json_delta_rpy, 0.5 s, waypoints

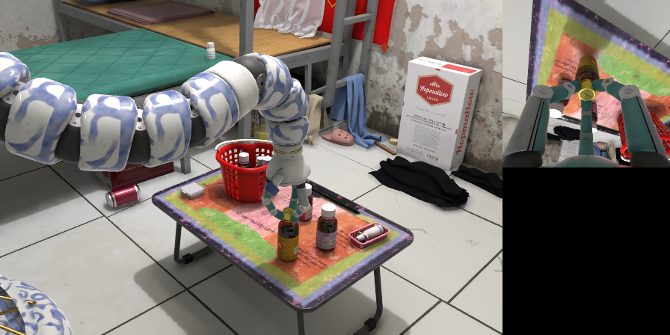R 710 -308 379, 7 0 -100, 9 100 0, 20, tips 0 -17 145, 16 9 145, -15 9 145. Camera 42 -955 980, 58 67 -47, 75 -66 -1

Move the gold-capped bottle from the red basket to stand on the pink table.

{"arm": {"position": {"x": 0.1, "y": 0.0, "z": 0.5}, "grip": 0.21, "thumb": {"thumb_x": 0.0, "thumb_y": -6.8, "thumb_z": 0.4}, "index": {"index_x": 5.5, "index_y": 3.4, "index_z": 0.6}, "middle": {"middle_x": -5.8, "middle_y": 3.4, "middle_z": 0.4}}}
